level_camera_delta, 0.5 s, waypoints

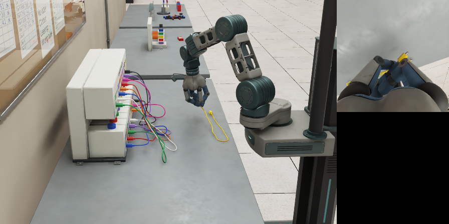R 128 725 1914, 14 99 7, 90 -16 41, 0, tips 0 6 148, -23 0 93, 0 21 157, 16 0 122. Base. Camera 789, 0 37 93, 100 1 0

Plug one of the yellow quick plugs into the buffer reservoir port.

R461459452496437524500t500504496i499500505m500484492r508500484 B500500500
